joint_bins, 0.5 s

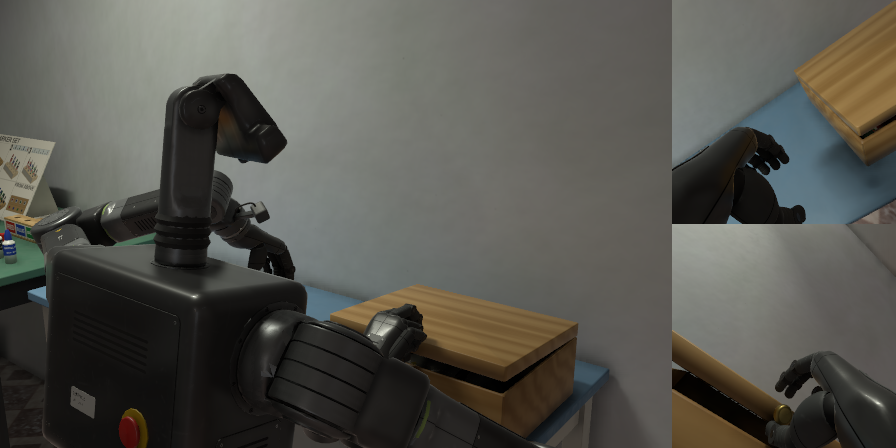R joints 61 30 -94 138 -57 -102 78, 443 -61 153, 92 0 -39, 39 0 92, 35, tips 15 22 124, 24 72 125, 6 72 125, -10 40 66, -22 39 59. L joints 93 69 -62 136 72 -87 67, 424 226 176, 0 -10 -99, -100 0 0, 52, tips 15 -13 124, 21 -80 126, 4 -81 126, -13 -81 122, -27 -82 109. Torso joints 175. Base. Camera -436 -654 615, 74 62 -25, 64 -77 -1

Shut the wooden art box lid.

111 129 139 125 118 140 124 88 128 128 128 128 128 128 128 128 128 128 128 128 128 128 128 129 128 128 128 129 127 128 139 128 128 128 128 128 128 128 128 128 128 128 128 128 128 128 127 128 128 128
